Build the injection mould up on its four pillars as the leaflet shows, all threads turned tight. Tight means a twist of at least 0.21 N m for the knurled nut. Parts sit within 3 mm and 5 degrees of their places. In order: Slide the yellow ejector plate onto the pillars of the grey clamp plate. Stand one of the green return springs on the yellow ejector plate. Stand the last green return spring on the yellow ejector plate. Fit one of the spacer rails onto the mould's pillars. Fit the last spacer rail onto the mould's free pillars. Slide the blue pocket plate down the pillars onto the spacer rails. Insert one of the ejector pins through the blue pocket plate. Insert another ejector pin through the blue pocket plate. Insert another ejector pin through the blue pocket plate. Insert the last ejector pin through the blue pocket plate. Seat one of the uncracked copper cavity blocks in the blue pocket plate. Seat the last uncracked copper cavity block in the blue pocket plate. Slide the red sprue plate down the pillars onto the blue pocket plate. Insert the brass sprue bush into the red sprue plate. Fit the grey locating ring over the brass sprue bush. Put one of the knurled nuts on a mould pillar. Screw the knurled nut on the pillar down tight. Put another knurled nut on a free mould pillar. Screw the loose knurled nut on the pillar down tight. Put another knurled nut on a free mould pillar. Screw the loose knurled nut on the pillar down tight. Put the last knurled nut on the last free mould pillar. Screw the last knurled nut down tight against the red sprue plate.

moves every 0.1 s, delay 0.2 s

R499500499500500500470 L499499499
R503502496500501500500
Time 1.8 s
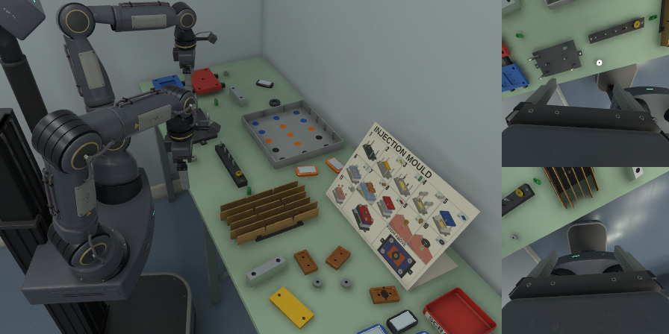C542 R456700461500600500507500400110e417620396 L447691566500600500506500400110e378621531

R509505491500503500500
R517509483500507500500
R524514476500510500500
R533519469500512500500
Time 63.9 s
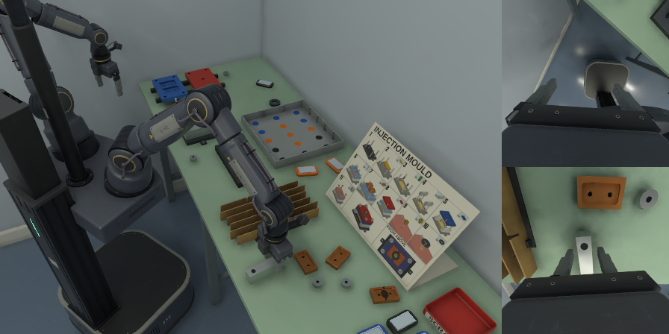C542 R516759427500600500551500414046e473648468 L358728612500600500580500440110e309623572

R499499500500500500460
R499498499500500500460
R499499499500500500460
hold
R499499500
R499499500500500500469
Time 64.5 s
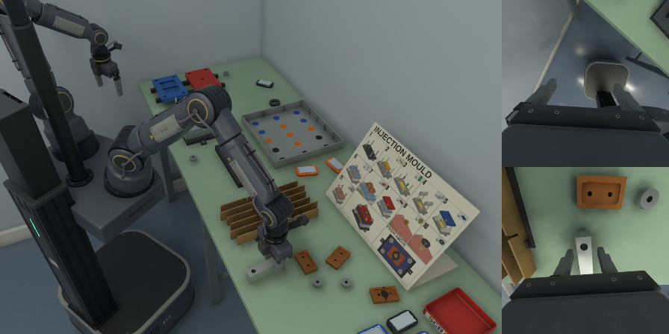C542 R516759427500600500551500414045e473649468 L358728612500600500580500440110e309623572

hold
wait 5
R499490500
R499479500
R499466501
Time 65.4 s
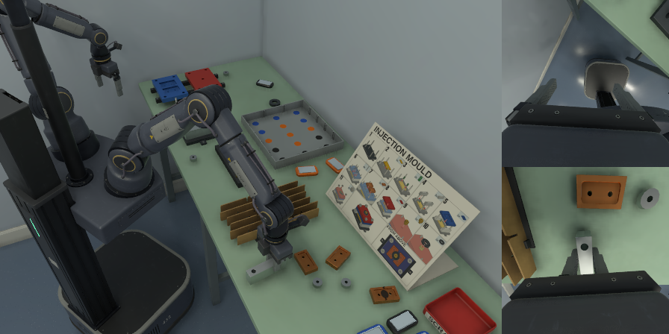C542 R516759427500600500551500414025e473649468 L358728612500600500580500440110e309623572

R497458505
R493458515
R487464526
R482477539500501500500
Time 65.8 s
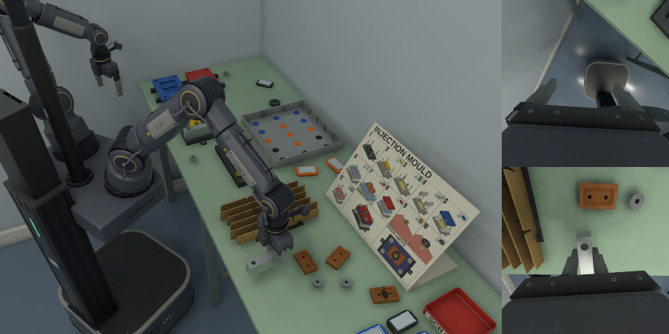C542 R516747428500600500551500414026e468642470 L358728612500600500580500440110e309623572

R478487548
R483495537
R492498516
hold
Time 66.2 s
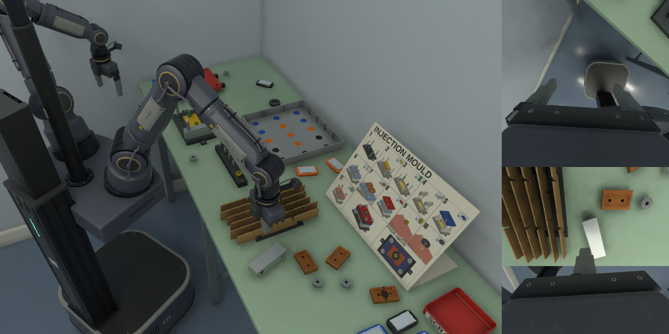C542 R509736443500600500550499413000e455631475 L358728612500600500580500440110e309623572

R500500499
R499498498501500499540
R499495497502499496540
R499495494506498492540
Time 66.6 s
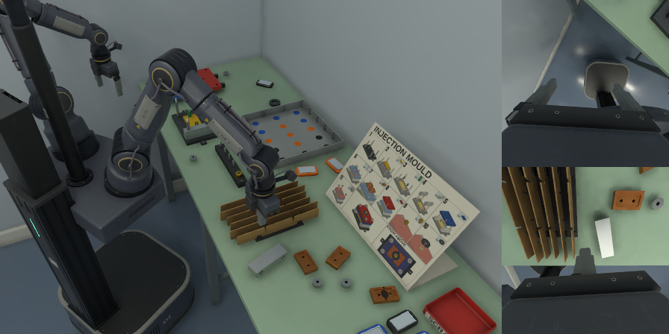C542 R508736447500600500550500413000e453629475 L358728612500600500580500440110e309623572

R499497490510496489540
R499498486513495485540
R500498484514495482529
R500498482514495480500
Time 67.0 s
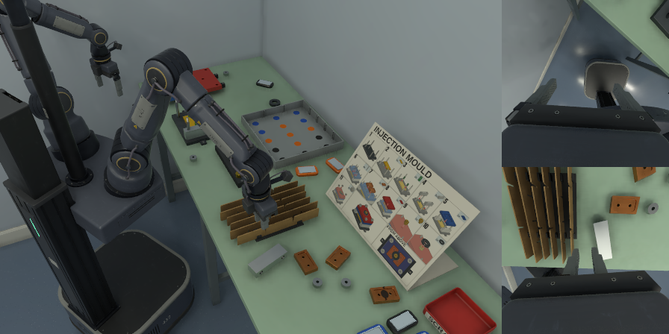C542 R508735445510599508553502415030e450628473 L358728612500600500580500440110e309623572

R500498482514495480500
R500502483513495481500
R501509485511495482500
R500519488509497485500
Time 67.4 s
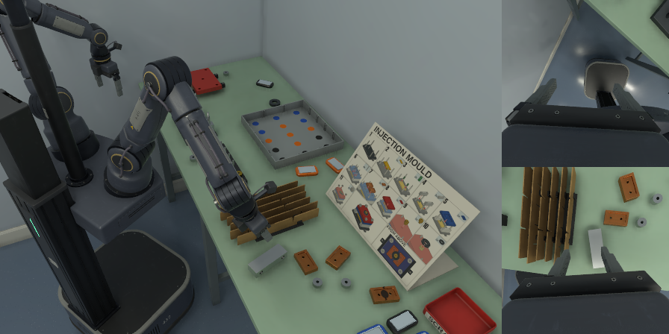C542 R508734438534589529559503419059e451630467 L358728612500600500580500440110e309623572

R500528493506498490500
R499532497
R499532499
R499526500
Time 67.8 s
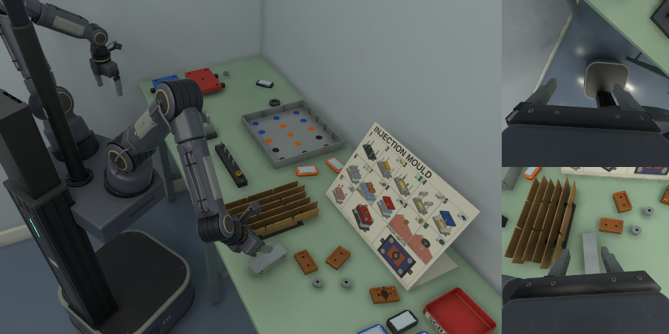C542 R508742433550576541563501423059e458639457 L358728612500600500580500440110e309623572

R499519500
R499512500
hold
hold
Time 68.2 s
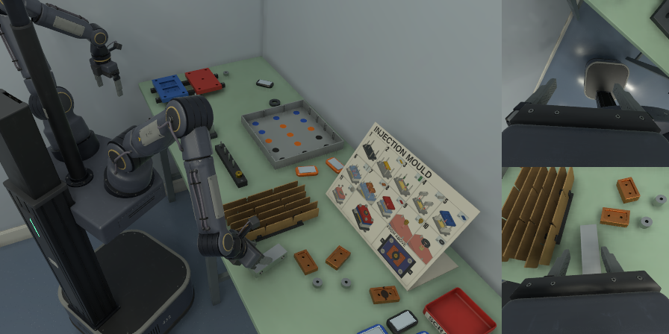C542 R508753432550575542564500423059e463646452 L358728612500600500580500440110e309623572

R499499500500500499500
hold
hold
hold
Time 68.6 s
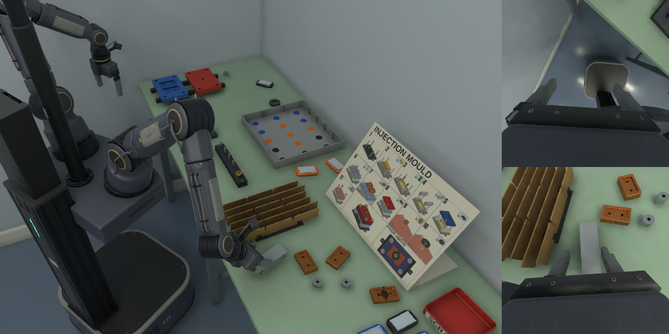C542 R508754432551575542564500423059e464647452 L358728612500600500580500440110e309623572

R500505501
R500510501
R499513500
R499514500
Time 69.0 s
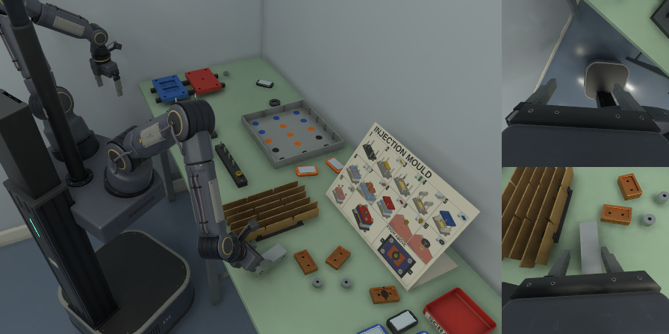C542 R508756433551575542564500423059e464648451 L358728612500600500580500440110e309623572

R498519501
R498523501
R501512501501500502500
hold
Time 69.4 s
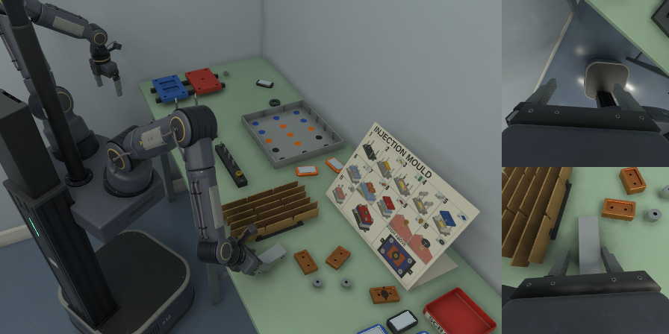C542 R508762433552575542564499423059e466651449 L358728612500600500580500440110e309623572

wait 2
R499499500500500500460
R499499500500500500460
R499499500500500500460
R499499500500500500460
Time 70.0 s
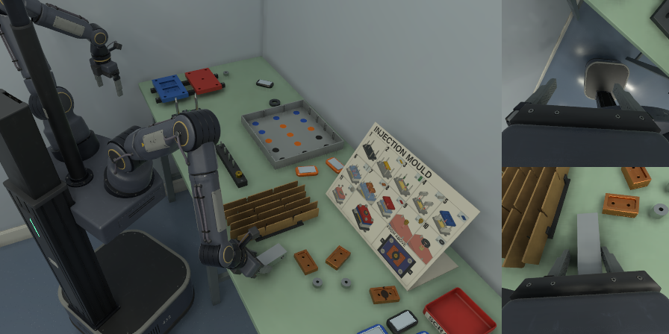C542 R508763433551575542564500423059e467653449 L358728612500600500580500440110e309623572

R499499501500500500460
hold
R499499500
hold
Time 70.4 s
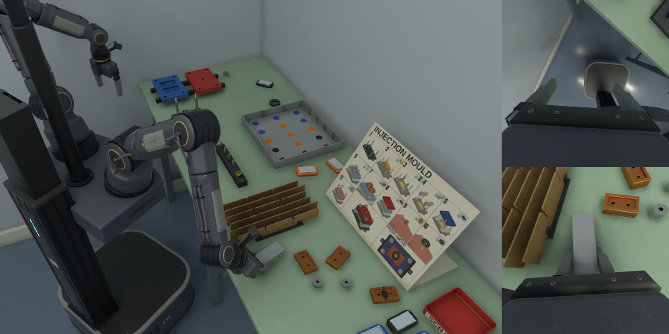C542 R508763433551575542564500423040e467653449 L358728612500600500580500440110e309623572

hold
R499492500
R499483500
R500472500
R499463500
R499454500
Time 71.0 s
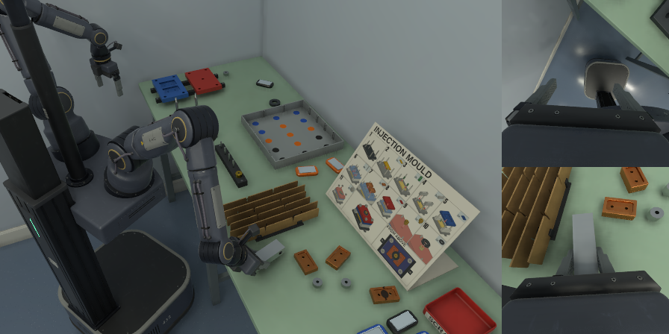C542 R508759433550576542564500423040e466651450 L358728612500600500580500440110e309623572

R499449500500500500500
R500454500496500503500
R500462500491499506500
R501475500486498511500
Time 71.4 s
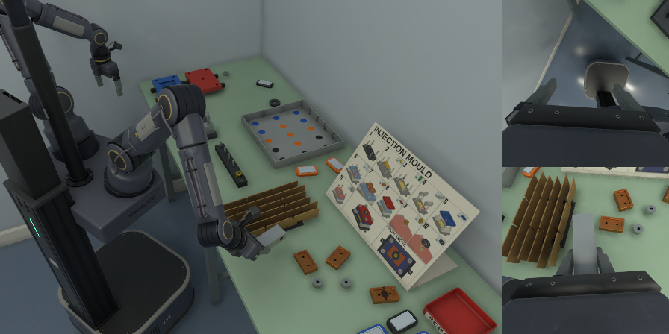C542 R508741432550576541564500423040e459640456 L358728612500600500580500440110e309623572

R502486499482498515500
R502495498480497516500
R502499497479497516500
R502500497479497517500
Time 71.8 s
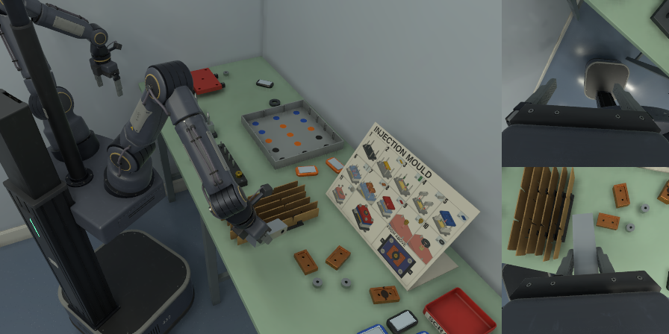C542 R509732432534591524566495425040e451631466 L358728612500600500580500440110e309623572

R502499498480497517500
R502499498480497517500
R501499498480497518500
R501498498480497519500
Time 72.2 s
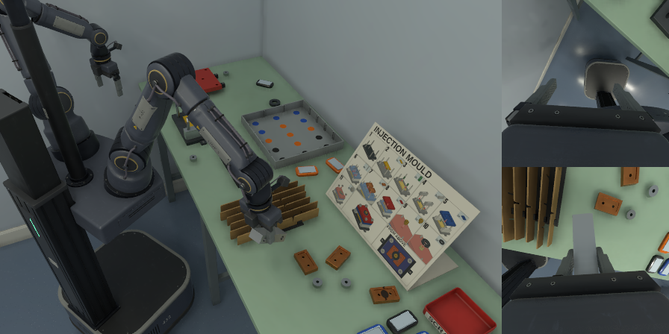C542 R510732431509600497571491430040e452630471 L358728612500600500580500440110e309623572

R501498498481497518500
R502497498481497519500e530519525
R501496498481497519500
R502496499481497520500
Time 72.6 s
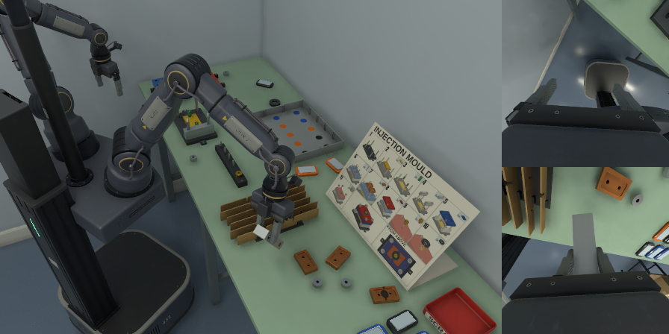C542 R511732430484594469576492436040e460634478 L358728612500600500580500440110e309623572

R501497499482498519500
R501505499485499516500
R500513499489499512500
R499516499494499507500
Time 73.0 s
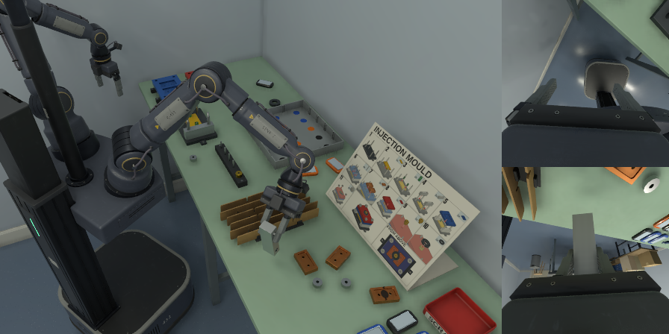C542 R512731430461574445580498440040e473644489 L358728612500600500580500440110e309623572

R499514499
R499508499
R499503500
hold
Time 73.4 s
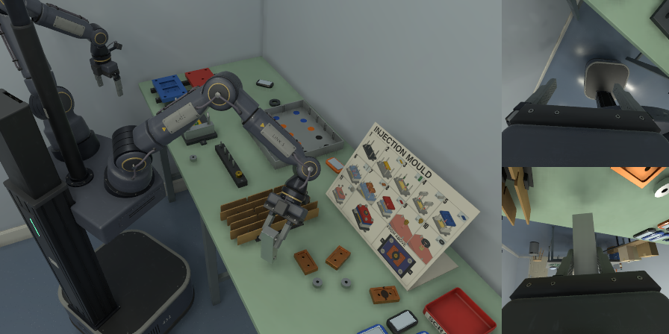C542 R512738429455566440580500441040e480654493 L358728612500600500580500440110e309623572

hold
R498504500
R498511500
R498513500499500500500
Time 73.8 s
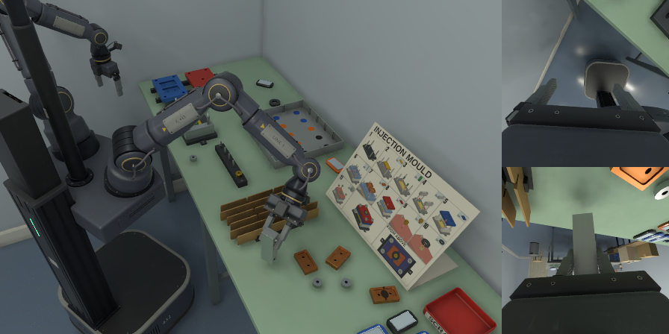C542 R512738429455566440581500441040e481654493 L358728612500600500580500440110e309623572

R498510500
R498508500
R499507500
hold
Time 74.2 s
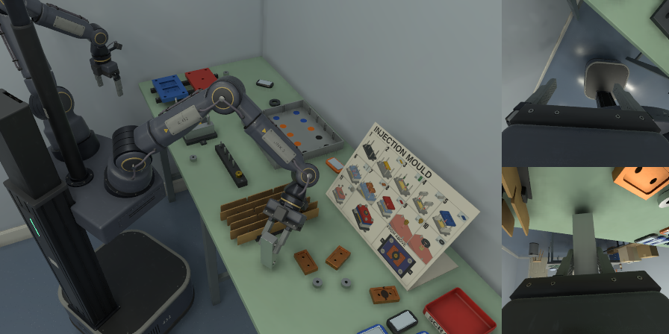C542 R512744429455566439581500441040e483657494 L358728612500600500580500440110e309623572

R499500499
hold
hold
R499499500500500500520
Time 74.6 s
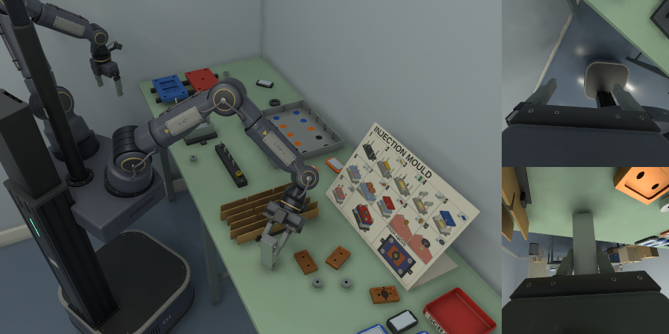C542 R512746429455566439581500441040e483658494 L358728612500600500580500440110e309623572

hold
hold
hold
hold
R499499500
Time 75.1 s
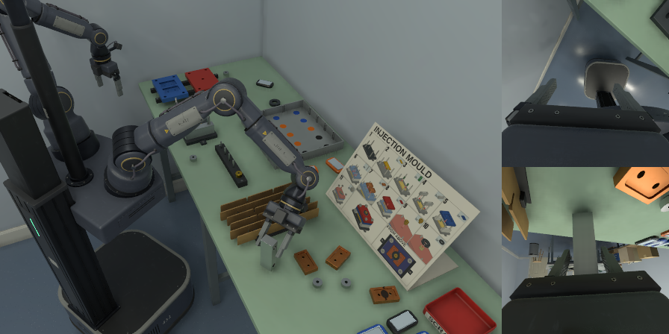C542 R512746429455566439581500441060e484658493 L358728612500600500580500440110e309623572

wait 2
R502494504
R505489509
R509484514
R510483516
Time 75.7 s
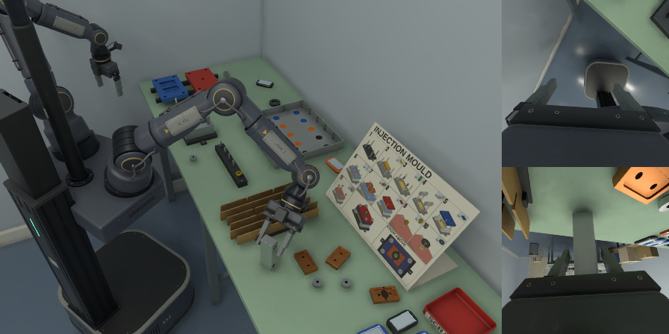C542 R513744430455566439581500441060e483658494 L358728612500600500580500440110e309623572

R510482516501498500500
R506484514501494500500
R501489510501488499500
R496495506502483499500
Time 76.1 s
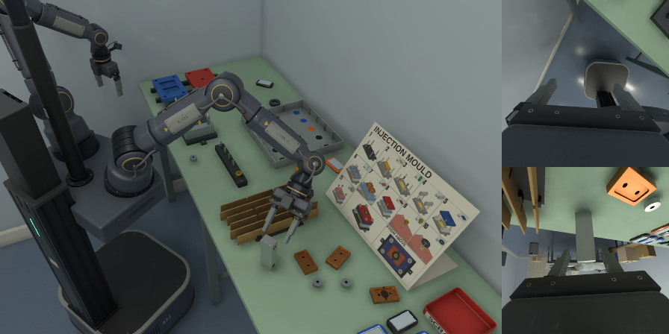C542 R517738437457566439582500442060e482656496 L358728612500600500580500440110e309623572

R493498503502481499500
R493499502500480499500
R493499502499479500500
R493499502499479501500
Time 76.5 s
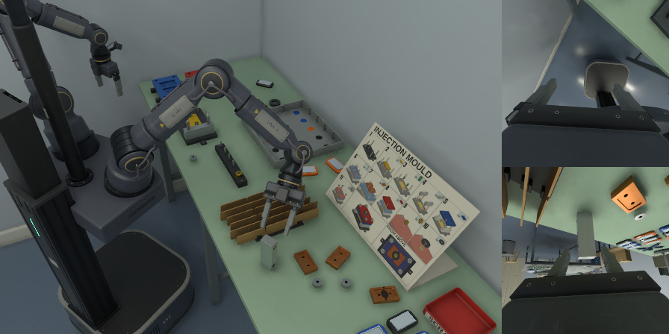C542 R516736439473568432593500464060e475647498 L358728612500600500580500440110e309623572

R492499501499480500500
R492499500500480500500
R492499499501480500500
R492499498501480500500
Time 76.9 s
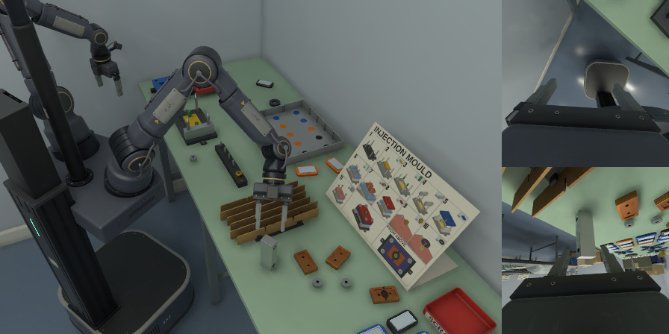C542 R513736440495567426600500493060e467639499 L358728612500600500580500440110e309623572

R492500499501480500500
R493499499500480500500e483489499
R493499498499480499500e485490501
R493499498499480499500e486491497
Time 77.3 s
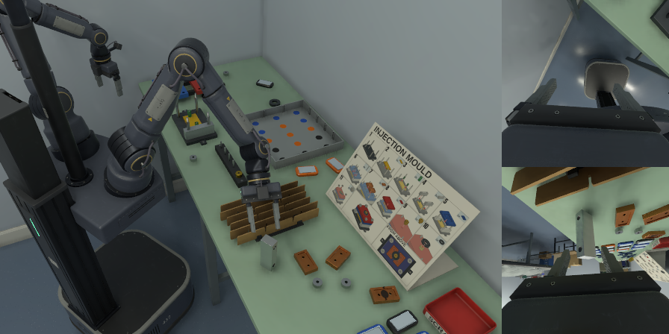C542 R510736440516568428597500522060e459633497 L358728612500600500580500440110e309623572

R493500496500479500500
R493500495501479501500
R493500495501480501500
R494499495500480500500
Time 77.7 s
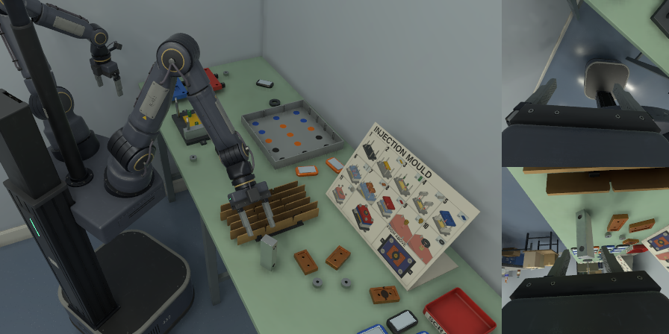C542 R508736439537567436586500550060e453629495 L358728612500600500580500440110e309623572

R495499495499479499500
R497500495499481498500
R499502495499487499500
R502504496499492500500
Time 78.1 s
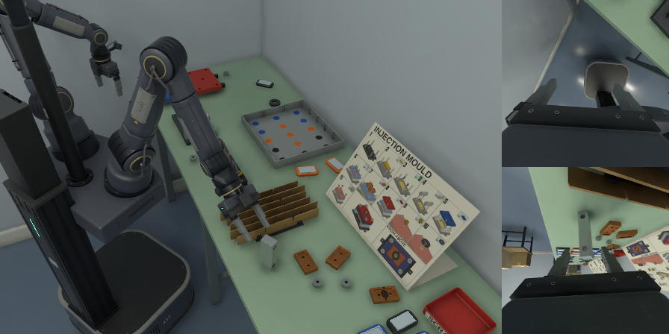C542 R505736437554567449569500573060e446625482 L358728612500600500580500440110e309623572

R504505497500495500500e507504492
R505506495500497499500e504504483
R506506493e505506480
R508509492e508508483
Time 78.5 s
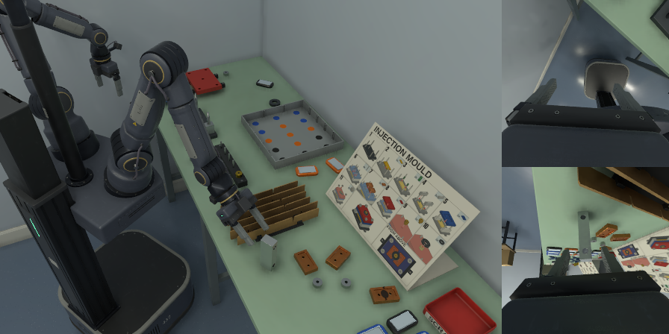C542 R506738435559567455560500580060e447626478 L358728612500600500580500440110e309623572

R510511492500499500500e512510485
R511511492e512511486
R510510492e512510488
R508510493e510510489
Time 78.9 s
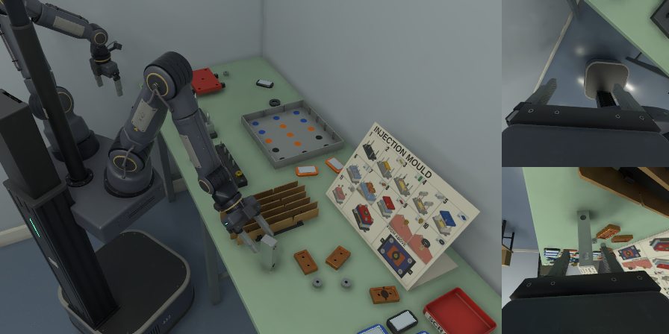C542 R510742432560566455559500580060e450629471 L358728612500600500580500440110e309623572

R505506495e506507493
Re502503497
R500499500
hold
